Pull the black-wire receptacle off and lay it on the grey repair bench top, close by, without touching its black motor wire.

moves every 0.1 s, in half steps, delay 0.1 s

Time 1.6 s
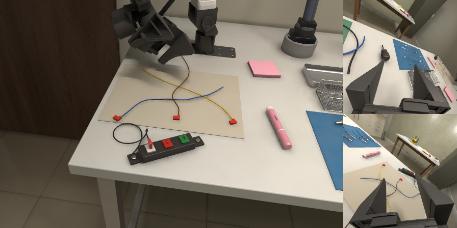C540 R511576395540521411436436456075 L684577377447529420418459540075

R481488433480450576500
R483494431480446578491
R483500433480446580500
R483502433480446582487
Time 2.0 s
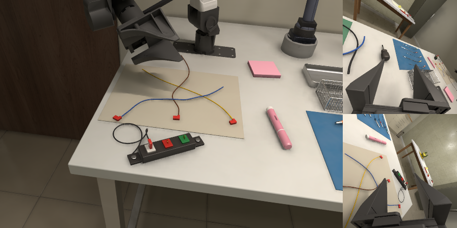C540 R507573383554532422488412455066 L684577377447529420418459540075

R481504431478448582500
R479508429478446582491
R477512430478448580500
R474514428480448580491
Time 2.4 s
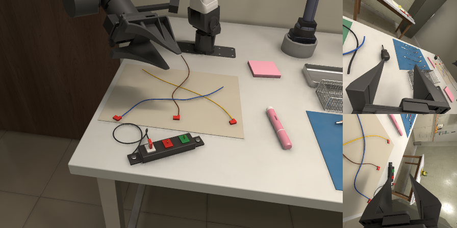C540 R504574371556552436548416475049 L684577377447529420418459540075

R472518420478448582500
R471522410476446584491
R473528404474448582500
R472534398474448582496
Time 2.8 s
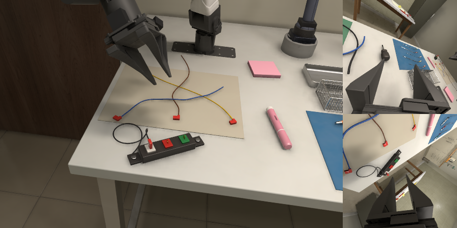C540 R499578358545570445587451509031 L684577377447529420418459540075

R475540406479456572500
R480542417482466556500
R487544439489478537500
R495542460494486523500
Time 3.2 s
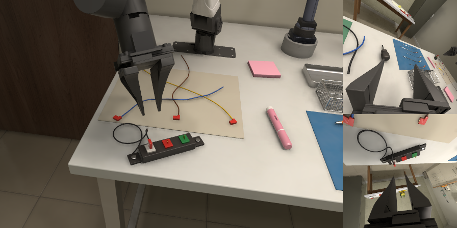C540 R496585343529579446592492538027 L684577377447529420418459540075

R496534478497494512500
R500526494
hold
hold
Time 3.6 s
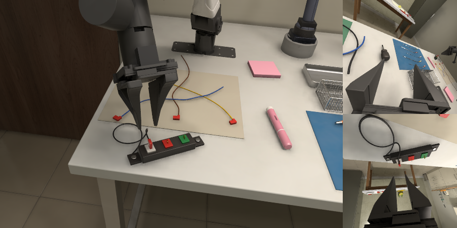C540 R495588339525579444591501542027 L684577377447529420418459540075

R504520502
R506532500506500502500
R510544497508500501500
R512550495510500501500
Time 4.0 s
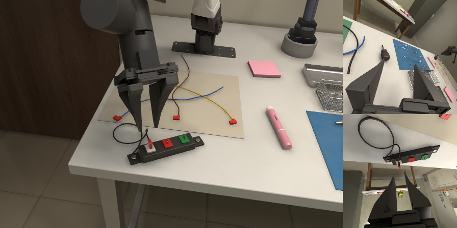C540 R495590339525580445591501542027 L684577377447529420418459540075

R512550495
R508544495
R506538496504502500500
R506530498
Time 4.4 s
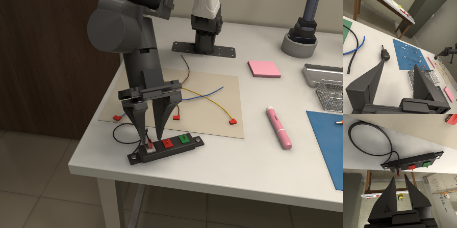C540 R497596338524582448591500542027 L684577377447529420418459540075

R504526500
R504522502504500500500
hold
hold
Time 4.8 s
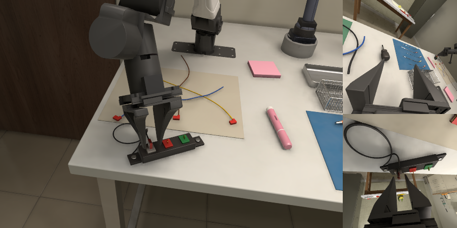C540 R497598337524582448591500542027 L684577377447529420418459540075

hold
R500508500502500500473
R498502498500500500500
R500500498
R502498498
R496484498498500500500
R492468497496500502500
R496456494
R500446496
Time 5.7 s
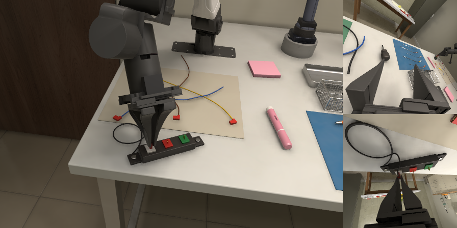C540 R496597337524582447591501542004 L684577377447529420418459540075

R500436496
R500428496
R498424496
R498426496
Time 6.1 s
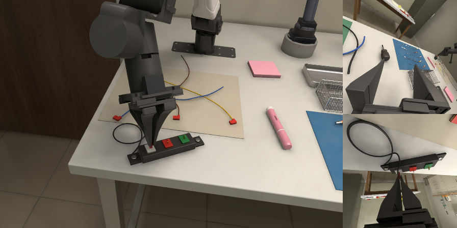C540 R496596337523583449591501542004 L684577377447529420418459540075

hold
hold
hold
R502480504
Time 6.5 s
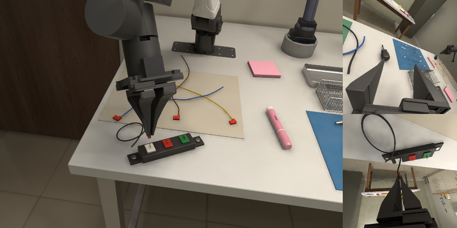C540 R496589336523582447591502542004 L684577377447529420418459540075

R502480506496498498500
R499486518494490496500
R495496537494480494500
R492504553493470492500
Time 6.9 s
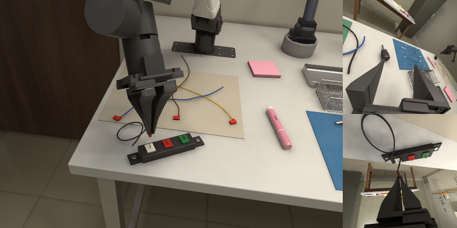C540 R496589337524581447590502544004 L684577377447529420418459540075

R493508561491462491500
R499518562489462489500
R504528558489468491500
R517536537494480494500
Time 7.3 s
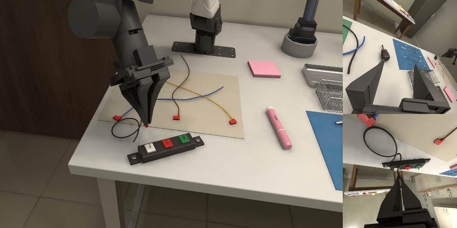C540 R494592347539577450579500561004 L684577377447529420418459540075

R525538514498490500500
R524536500
R524534498500500500500
R520534500
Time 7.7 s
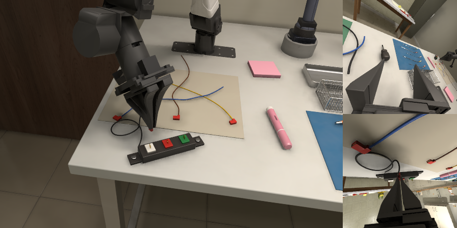C540 R497600351545575452573499568004 L684577377447529420418459540075

R514530501504500498500
R506524502
hold
hold
R506522504504500500524
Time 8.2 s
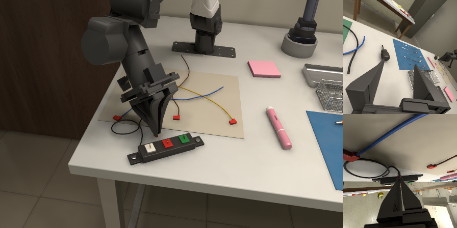C540 R499603351545575452573499568004 L684577377447529420418459540075

hold
hold
R504518504
R502496502
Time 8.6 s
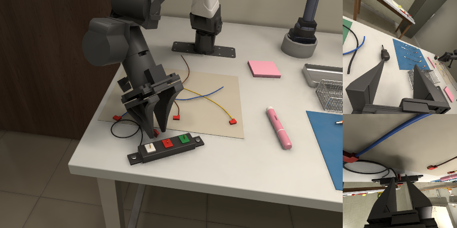C540 R499603351545575452573500568028 L684577377447529420418459540075

R498458498502500504500
R492420499501500508500
R482388503501500510500
R475372512499500512523
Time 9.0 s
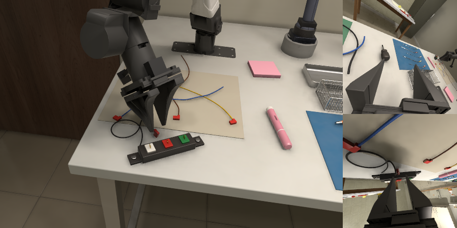C540 R499597352544577454573498568028 L684577377447529420418459540075

R468372523501500512500
R459392535501500510540
R457418539
R468446533500500506500
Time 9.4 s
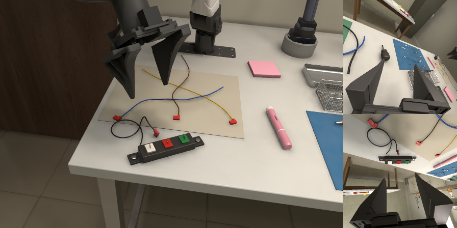C540 R493577356541580456573500568075 L684577377447529420418459540075

R483468519
hold
hold
hold
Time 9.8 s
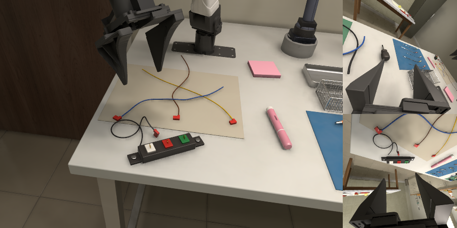C540 R491574359540581457573500568075 L684577377447529420418459540075

hold
hold
hold
hold
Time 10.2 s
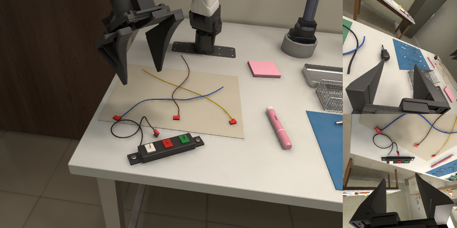C540 R491574359540581457573500568075 L684577377447529420418459540075

hold
hold
hold
hold
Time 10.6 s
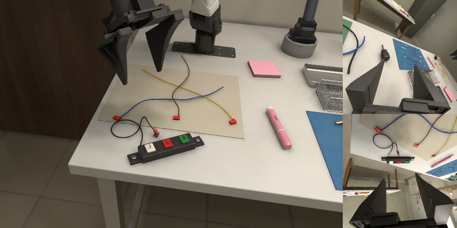C540 R491574359540581457573500568075 L684577377447529420418459540075

done
